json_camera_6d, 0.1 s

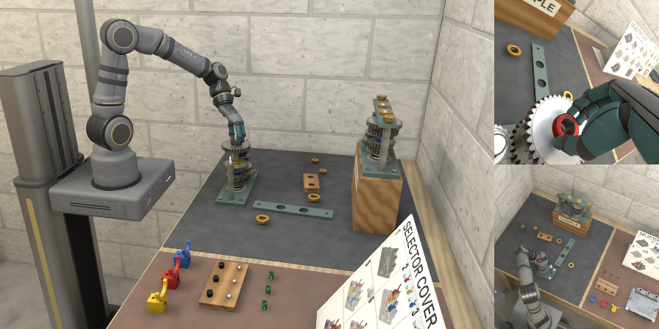R -37 -76 1309, -1 91 41, 51 36 -78, 26, tips 14 19 104, 20 59 105, 5 57 105. Base. Camera 1478, 0 -91 -41
{"arm": {"position": [-0.037, -0.076, 1.309], "rotation": [0.862, -0.206, 0.463, 0.507, 0.360, -0.783], "gripper": 0.026, "thumb": [0.014, 0.019, 0.104], "index": [0.020, 0.059, 0.105], "middle": [0.005, 0.057, 0.105]}, "base": [0.000, 0.000, 0.000]}

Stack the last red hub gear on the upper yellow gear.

{"arm": {"position": [-0.038, -0.068, 1.313], "rotation": [0.862, -0.206, 0.464, 0.507, 0.362, -0.782], "gripper": 0.011, "thumb": [0.018, 0.055, 0.088], "index": [0.017, 0.040, 0.098], "middle": [0.005, 0.040, 0.098]}, "base": [0.000, 0.000, 0.000]}
